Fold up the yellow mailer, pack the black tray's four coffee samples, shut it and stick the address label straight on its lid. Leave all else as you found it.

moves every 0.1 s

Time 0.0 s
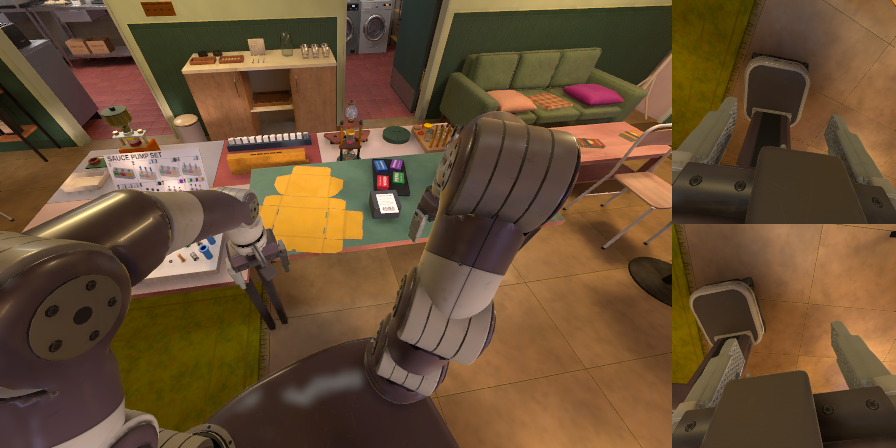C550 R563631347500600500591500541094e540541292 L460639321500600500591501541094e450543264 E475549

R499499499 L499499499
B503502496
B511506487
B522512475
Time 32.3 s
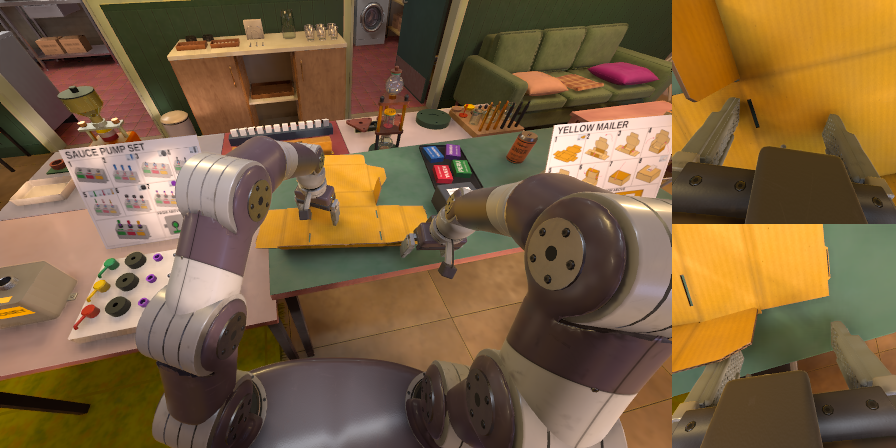C549 R557639339495596527600504503094e547541267 L490643373506599515593500462089e465556302 E500549

R498488532 L499516499
R486487532499501499500
R476488528497501500500
R469492518495500500500
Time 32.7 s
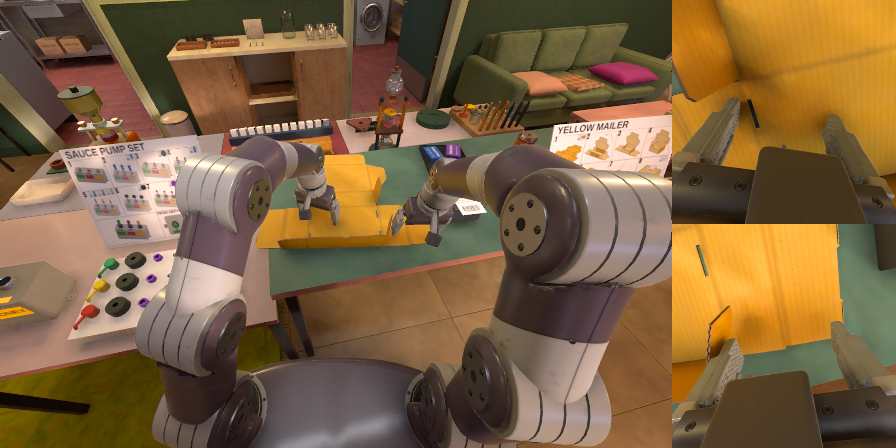C550 R551634352496597524600503503094e546543275 L490643373506599515593500463089e465556302 E500549

R464496508493500500500
R465501496493500500500
R469505486494500500500
R476507482
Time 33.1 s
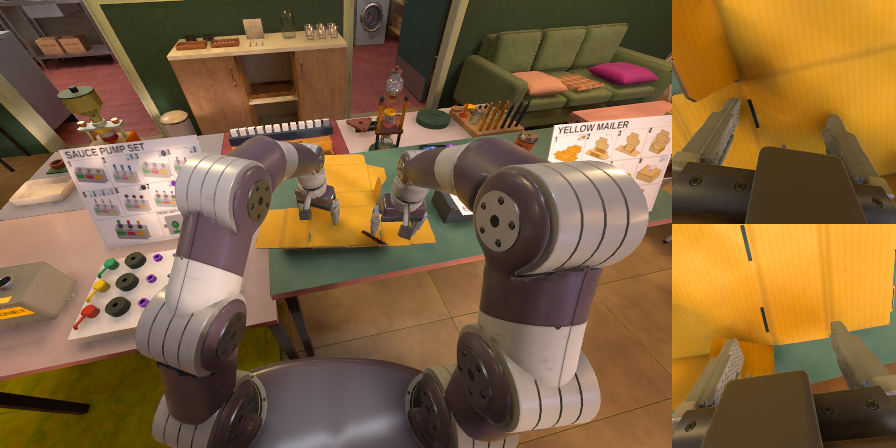C550 R537634349497599515600502502094e542543279 L490643373506599515593500463089e465556302 E500549

R482508484499500501500
R484505493
R485500503
R486495516
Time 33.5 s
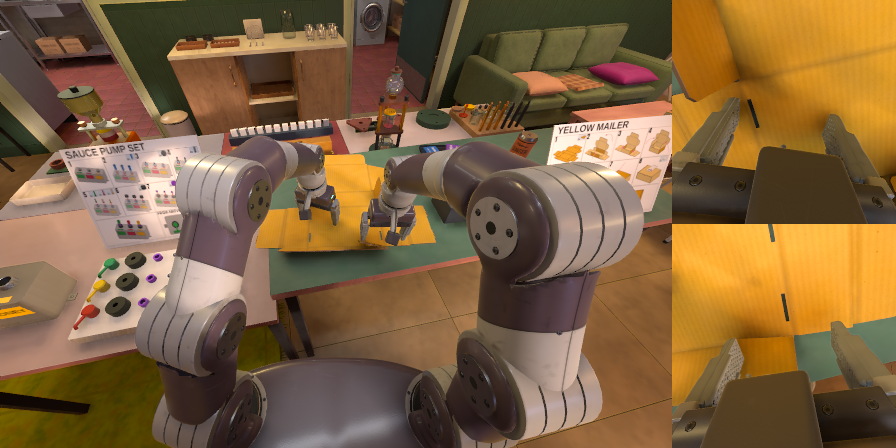C549 R531634348497599514600503502094e540543278 L490643373506599515593500463089e465556302 E500549

R489493528
R496496534500500499500
R504502534502500498500
R508508531503500498500
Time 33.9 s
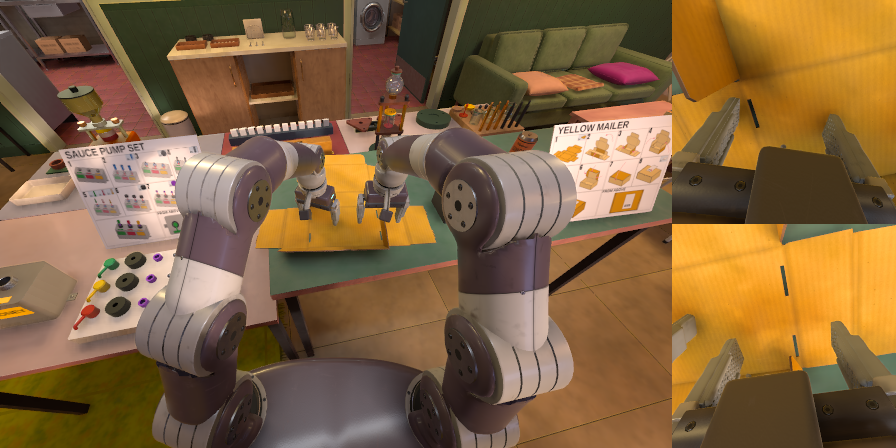C550 R531633363498599515600501502094e539547288 L490643373506599515593500463089e465556302 E500549

R508513525503500498500 L499515499
R505519515 L499509499500498499500
R502522505 L498502499501495499500
R500519500 L498496498506495499500
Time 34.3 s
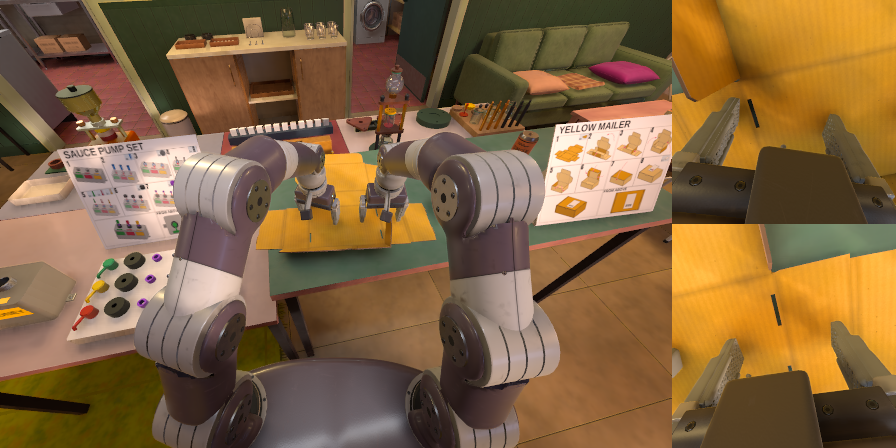C550 R533641367499599517600500502094e539551294 L490643372505599516594500467089e465555300 E500549

R499513498 L498491498510498499500
R499508497 L499492498508500500500
L499498499503500500500
R499508497
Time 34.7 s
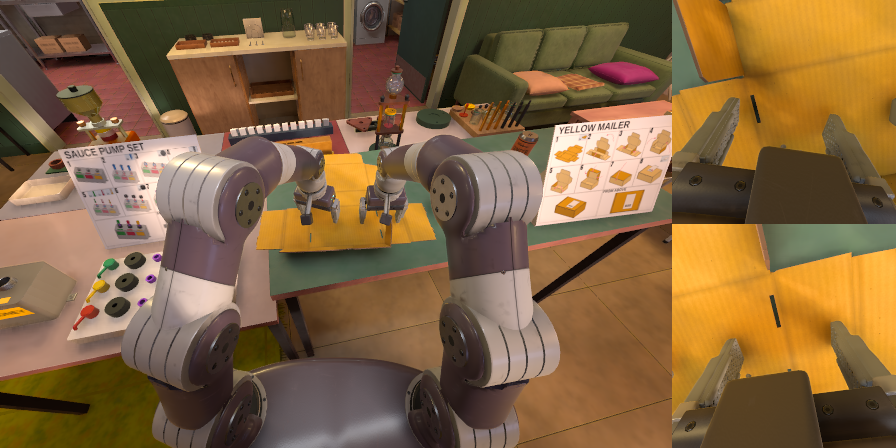C550 R533642368500598518600500502094e539552295 L490640372505597525595503468089e464552296 E500549

L499501499
hold
R499507497 L499500499
Re504514510 Le506514509
Re504518508 Le505518507
